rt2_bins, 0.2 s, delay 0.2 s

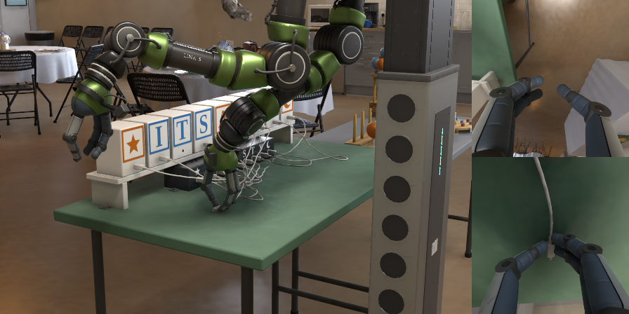R 304 210 820, -4 8 -100, -100 -3 3, 5, tips 0 -12 145, 12 10 146, -12 12 148. L 380 590 1022, 26 0 -97, 0 100 -1, 21, tips 0 19 146, 12 -19 146, -12 -19 146. Base. Camera -579 1534 1328, 52 -82 -24, -85 -53 -1

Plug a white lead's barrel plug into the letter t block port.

0 128 127 142 128 128 128 255 128 128 128 128 128 128 128 128 128 128 128 128 128 128 128 212 128 128 128 128 128 128 128 128 128 128 128 128
